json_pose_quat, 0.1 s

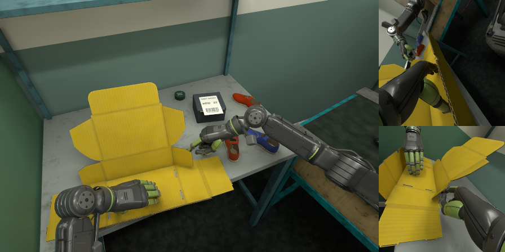R 544 -69 35, -4 31 -95, 55 80 24, 0, tips 33 78 95, 28 109 121, 6 40 64, -10 38 59, -22 37 55. L 489 192 15, 34 -9 -94, 19 98 -3, 96, tips 14 13 122, 21 -103 125, 4 -106 125, -13 -107 122, -28 -104 102. Base. Camera 150 196 657, 63 -33 -71, -46 -89 1
{"right": {"position": [0.544, -0.069, 0.035], "rotation": [0.064, -0.283, -0.946, -0.146], "gripper": 0.000, "thumb": [0.033, 0.078, 0.095], "index": [0.028, 0.109, 0.121], "middle": [0.006, 0.040, 0.064], "ring": [-0.010, 0.038, 0.059], "little": [-0.022, 0.037, 0.055]}, "left": {"position": [0.489, 0.192, 0.015], "rotation": [0.175, 0.089, 0.980, -0.031], "gripper": 0.096, "thumb": [0.014, 0.013, 0.122], "index": [0.021, -0.103, 0.125], "middle": [0.004, -0.106, 0.125], "ring": [-0.013, -0.107, 0.122], "little": [-0.028, -0.104, 0.102]}, "base": [0.000, 0.000, 0.000]}

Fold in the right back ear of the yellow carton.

{"right": {"position": [0.530, -0.031, 0.039], "rotation": [0.023, -0.272, -0.950, -0.154], "index": [0.029, 0.111, 0.121], "ring": [-0.010, 0.037, 0.060]}, "left": {"position": [0.490, 0.192, 0.001], "rotation": [0.170, 0.087, 0.981, -0.024], "gripper": 0.088, "thumb": [0.019, 0.008, 0.123], "index": [0.022, -0.091, 0.128], "middle": [0.004, -0.107, 0.125]}, "base": [0.000, 0.000, 0.001]}
